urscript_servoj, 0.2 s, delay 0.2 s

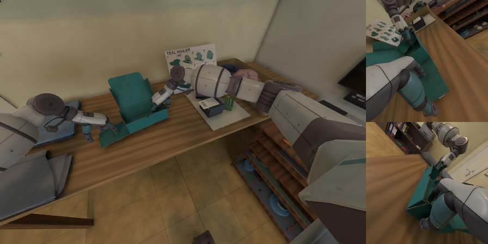R joints 94 44 -72 85 107 -60 -71, 781 -135 58, 16 12 -98, -11 99 10, 33, tips 21 22 153, 22 95 155, 9 56 80. L joints 89 48 -65 93 91 -71 -44, 730 193 55, -3 12 -99, -15 98 12, 68, tips 21 3 153, 21 -117 155, 8 -54 93. Torso joints 403. Base. Camera 218 -33 590, 59 -27 -76, -42 -91 0
servoj([1.6407, 0.7747, -1.2568, 1.4920, 1.8740, -1.0395, -1.2413]) # right
rq_move(184) # right
set_thumb([0.021, 0.022, 0.153]) # right
set_index([0.022, 0.095, 0.155]) # right
set_middle([0.009, 0.056, 0.080]) # right
servoj([1.5582, 0.8361, -1.1304, 1.6283, 1.5906, -1.2333, -0.7605]) # left
rq_move(109) # left
set_thumb([0.021, 0.003, 0.153]) # left
set_index([0.021, -0.117, 0.155]) # left
set_middle([0.008, -0.054, 0.093]) # left
set_torso([0.403])
set_base([0.000, 0.000, 0.0000])

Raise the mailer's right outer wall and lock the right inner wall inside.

servoj([1.6353, 0.7752, -1.2539, 1.4900, 1.8799, -1.0368, -1.2467]) # right
rq_move(208) # right
set_thumb([0.023, 0.023, 0.153]) # right
set_index([0.022, 0.094, 0.155]) # right
set_middle([0.009, 0.054, 0.087]) # right
servoj([1.5608, 0.8020, -1.1727, 1.6489, 1.5072, -1.2319, -0.6826]) # left
rq_move(108) # left
set_thumb([0.022, 0.002, 0.153]) # left
set_index([0.021, -0.118, 0.155]) # left
set_base([0.000, 0.000, 0.0006])
